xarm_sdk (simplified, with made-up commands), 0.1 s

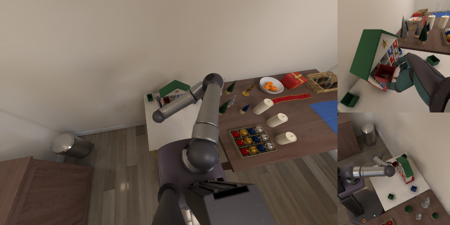R 499 51 196, 70 10 -71, 13 -99 -1, 30, tips 15 15 124, 16 74 126, 7 45 63, -10 42 56, -22 42 51. Base. Camera 8 141 934, 49 -9 -87, -19 -98 0
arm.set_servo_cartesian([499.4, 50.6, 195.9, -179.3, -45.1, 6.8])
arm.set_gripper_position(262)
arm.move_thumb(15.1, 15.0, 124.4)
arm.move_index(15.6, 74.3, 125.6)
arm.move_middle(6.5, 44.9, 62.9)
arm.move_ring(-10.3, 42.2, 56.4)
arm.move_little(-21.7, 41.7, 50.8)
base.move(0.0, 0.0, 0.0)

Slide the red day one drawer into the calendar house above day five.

arm.set_servo_cartesian([506.0, 48.9, 195.3, -179.3, -45.1, 6.8])
arm.set_gripper_position(124)
arm.move_thumb(16.3, 33.6, 121.5)
arm.move_index(17.1, 56.7, 122.2)
arm.move_middle(6.5, 44.9, 62.8)
arm.move_ring(-10.5, 42.4, 56.4)
arm.move_little(-21.3, 41.7, 50.5)
base.move(-0.1, 0.2, 0.0)
